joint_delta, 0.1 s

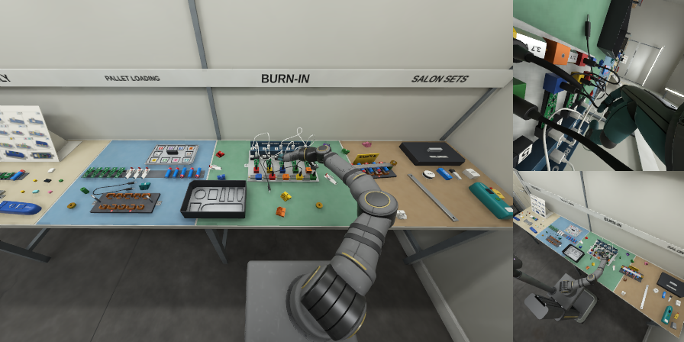R joints 48 82 70 67 -3 45 -158, 667 25 99, 81 30 -50, -35 94 0, 9, tips 14 24 91, 14 55 92, 6 37 62. Torso joints 549. Base. Head 0 48. Camera 19 158 699, 67 0 -74, 0 -100 0

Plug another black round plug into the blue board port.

R511523512509499481463500t500500500i499500500m500499499 B500500500
